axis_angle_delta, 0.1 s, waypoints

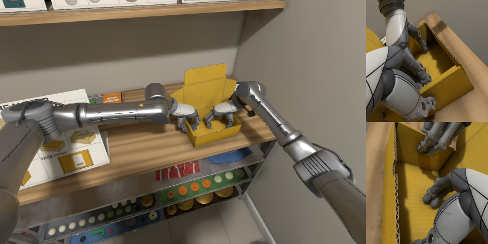R 702 -112 17, 1 1 -100, 10 99 1, 66, tips 12 8 133, 26 90 135, 7 90 134, -11 44 69. L 637 26 55, 4 -7 -100, -43 90 -8, 10, tips 17 -39 132, 25 -65 134, 8 -65 133, -11 -47 60. Base. Head 5 44. Camera 131 9 587, 72 6 -70, 9 -100 0

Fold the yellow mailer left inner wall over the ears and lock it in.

right position: -0.1 -0.2 -1.8; rotation: -0.25 0.59 0.77 1.2; gripper: 6.4; thumb: 0.0 0.3 0.1; index: 0.0 0.0 0.1; middle: 0.0 0.0 0.1; ring: 0.0 0.0 0.0
left position: 0.1 -0.1 -1.0; rotation: 0.88 0.48 0.05 10.4; gripper: 0.1; thumb: 0.3 -2.9 -1.4; index: -0.2 1.8 -0.7; middle: -0.2 1.6 -0.7; ring: 0.0 0.1 0.1
base: 0.0 -0.1 0.0
head: 0.2 -0.3
